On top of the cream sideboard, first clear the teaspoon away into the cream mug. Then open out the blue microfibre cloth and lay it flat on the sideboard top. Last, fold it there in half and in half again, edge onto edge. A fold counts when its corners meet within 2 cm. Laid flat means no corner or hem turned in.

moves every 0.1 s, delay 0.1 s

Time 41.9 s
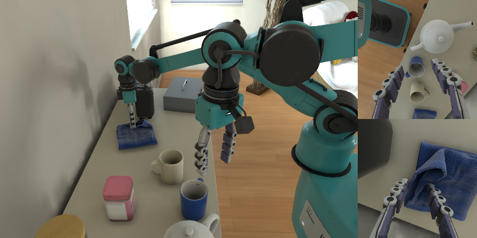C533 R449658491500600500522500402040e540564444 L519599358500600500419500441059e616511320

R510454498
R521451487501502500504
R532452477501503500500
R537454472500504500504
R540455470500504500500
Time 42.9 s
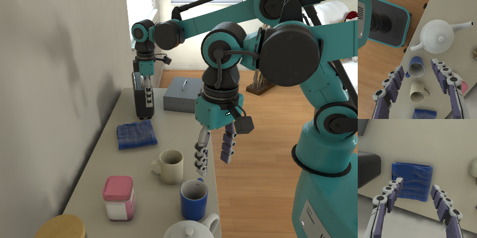C533 R472620474500600500513501401060e563529430 L519599358500600500419500441059e616511320

R527471479500503500500
R514484489
hold
hold
R501499500
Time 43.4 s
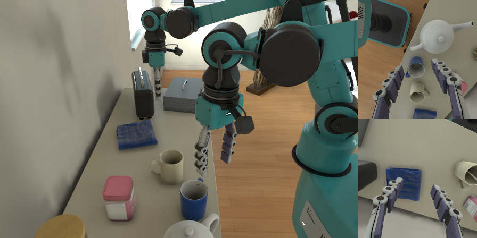C533 R481611467499600501510501400060e575521424 L519599358500600500419500441059e616511320

R502498499500500500540 L502498498500500500540
R502498499500500500540 L502498498500500500540
R501498499500500500540 L502498499500500500540
R501498499500500500540 L501499499500500500540
R501498499500500500536
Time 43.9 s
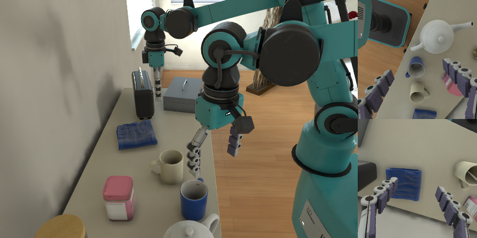C533 R480611467500600500510500400092e574521424 L519599358500600500419500441099e616511320

L501499499
hold
hold
hold
hold
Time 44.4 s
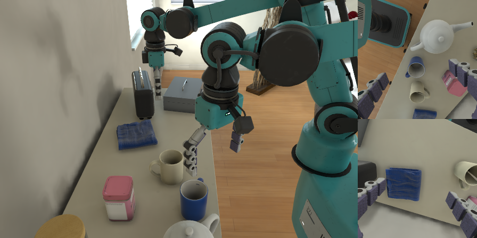C533 R480611467500600500510500400116e574521424 L519599358500600500419500441116e616511320

hold
hold
hold
hold
hold
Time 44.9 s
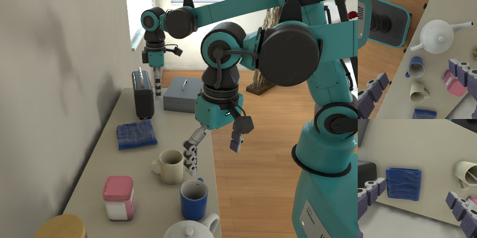C533 R480611467500600500510500400116e574521424 L519599358500600500419500441116e616511320

done
